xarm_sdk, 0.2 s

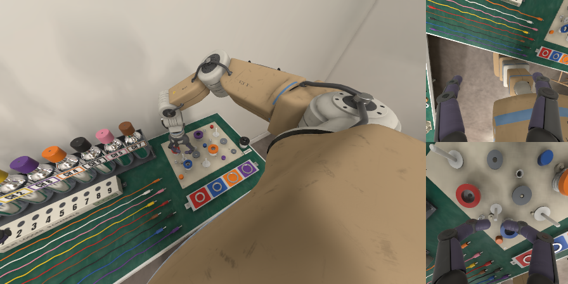R 455 -275 67, 0 0 -100, -85 -53 0, 20, tips 0 -19 130, 0 18 131. L 294 184 448, 0 0 -100, 0 -100 0, 126, tips 0 75 146, 0 -74 147. Base. Head -49 51. Camera 69 -58 665, 41 -48 -77, -76 -65 0
right.set_servo_cartesian([454.8, -274.7, 67.4, -179.9, -0.1, -58.0])
right.set_gripper_position(137)
right.move_thumb(0.0, -18.8, 130.1)
right.move_index(0.0, 18.2, 130.7)
left.set_servo_cartesian([294.4, 183.5, 447.9, 180.0, 0.1, 0.0])
left.set_gripper_position(850)
left.move_thumb(0.0, 74.6, 146.0)
left.move_index(0.0, -74.0, 146.6)
base.move(0.0, 0.0, 0.0)
head.move(-49.3, 50.6)

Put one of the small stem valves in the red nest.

right.set_servo_cartesian([455.5, -274.1, 65.8, -179.9, -0.1, -58.0])
right.set_gripper_position(140)
right.move_thumb(0.0, -18.7, 130.2)
right.move_index(0.0, 18.5, 130.8)
left.set_servo_cartesian([294.4, 183.3, 448.0, 180.0, 0.1, 0.0])
